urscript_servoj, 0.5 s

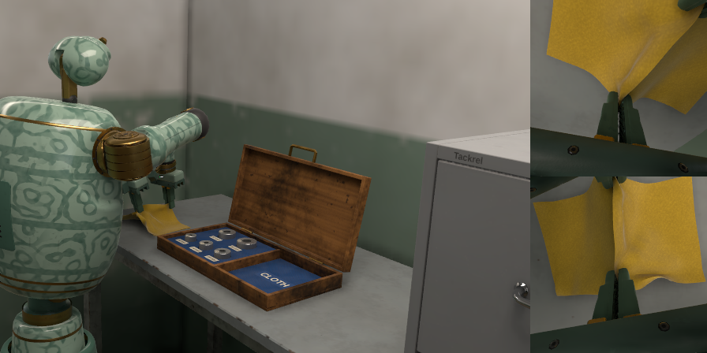R joints 108 -11 -111 95 105 -86 138, 404 111 900, 30 -1 -95, -5 -100 -1, 3. L joints 85 25 -84 98 103 -108 -69, 517 87 897, 17 1 -99, -9 100 0, 4. Torso joints 291. Base. Camera -852 -1384 1474, 77 60 -23, 63 -78 5
servoj([1.8911, -0.1984, -1.9293, 1.6652, 1.8316, -1.5079, 2.4041]) # right
rq_move(249) # right
servoj([1.4869, 0.4426, -1.4680, 1.7059, 1.7935, -1.8872, -1.2013]) # left
rq_move(245) # left
set_torso([0.291])
set_base([0.000, 0.000, 0.0000])

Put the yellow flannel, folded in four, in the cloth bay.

servoj([2.0845, -0.1681, -1.7238, 1.6782, 2.0613, -1.6180, 2.1761]) # right
rq_move(245) # right
servoj([1.7623, 0.5828, -1.4569, 1.8036, 2.1700, -2.0500, -1.0554]) # left
rq_move(242) # left
set_base([0.000, 0.000, -0.0001])
